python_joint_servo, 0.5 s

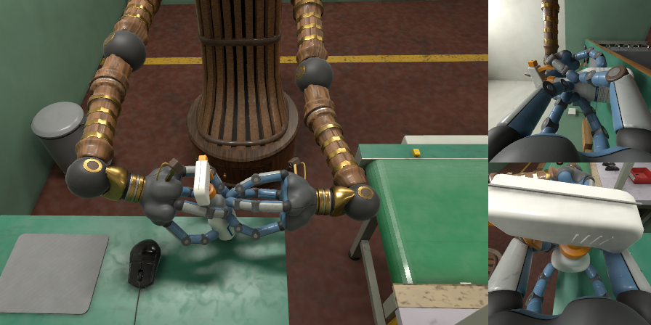R joints 8 82 -55 20 115 -88 51, 928 -1 108, -7 86 -50, 71 -31 -63, 75, tips 0 -32 176, 31 -1 176, 0 62 177, -59 -1 177. L joints -3 66 31 29 66 -101 -42, 925 29 138, 2 -100 7, -71 -6 -70, 27, tips 0 39 177, 5 4 177, -4 -8 178, -41 -3 176. Torso joints 98. Camera 1348 86 801, -62 -4 -78, -3 100 -3
right.servo_j([0.145, 1.426, -0.965, 0.356, 1.999, -1.541, 0.899])
right.gripper.move(0.075)
right.move_thumb(0.000, -0.032, 0.176)
right.move_index(0.031, -0.001, 0.176)
right.move_middle(0.000, 0.062, 0.177)
right.move_ring(-0.059, -0.001, 0.177)
left.servo_j([-0.044, 1.157, 0.535, 0.513, 1.158, -1.758, -0.741])
left.gripper.move(0.027)
left.move_thumb(0.000, 0.039, 0.177)
left.move_index(0.005, 0.004, 0.177)
left.move_middle(-0.004, -0.008, 0.178)
left.move_ring(-0.041, -0.003, 0.176)
torso.move(0.098)

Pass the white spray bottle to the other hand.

right.servo_j([0.131, 1.444, -0.998, 0.336, 2.030, -1.542, 0.899])
right.gripper.move(0.060)
right.move_thumb(0.000, -0.031, 0.176)
right.move_index(0.025, 0.008, 0.174)
right.move_middle(-0.007, 0.045, 0.174)
right.move_ring(-0.042, 0.001, 0.173)
left.servo_j([-0.054, 1.159, 0.538, 0.521, 1.165, -1.756, -0.735])
left.gripper.move(0.012)
left.move_index(0.000, 0.000, 0.174)
left.move_middle(0.000, -0.003, 0.174)
left.move_ring(-0.037, -0.003, 0.176)
torso.move(0.090)
